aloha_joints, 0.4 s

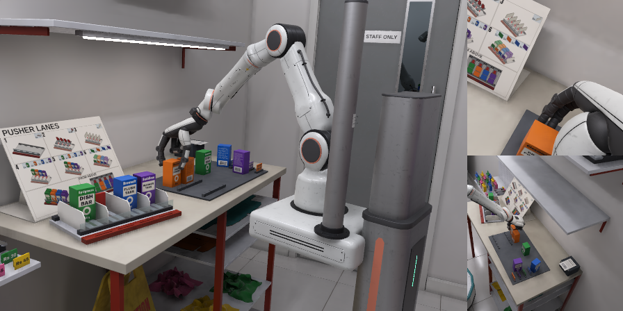R joints 12 26 102 42 35 -68, 704 -9 97, -4 21 -98, 98 19 0, 63, tips 21 24 177, 34 109 178, 9 109 178, -14 57 93, -31 56 84. Torso joints 541. Base. Camera -509 1142 513, 61 -76 -22, -78 -63 5
[0.202, 0.455, 1.781, 0.737, 0.604, -1.182, 0.46, 0.021, 0.024, 0.177, 0.034, 0.109, 0.178, 0.009, 0.109, 0.178, -0.014, 0.057, 0.093, -0.031, 0.056, 0.084, 0.541, 0.000, 0.000, 0.000]

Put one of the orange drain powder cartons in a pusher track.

[0.202, 0.455, 1.780, 0.736, 0.603, -1.182, 0.37, 0.022, 0.031, 0.177, 0.034, 0.101, 0.178, 0.009, 0.100, 0.178, -0.014, 0.057, 0.093, -0.031, 0.055, 0.085, 0.541, 0.000, 0.000, 0.000]
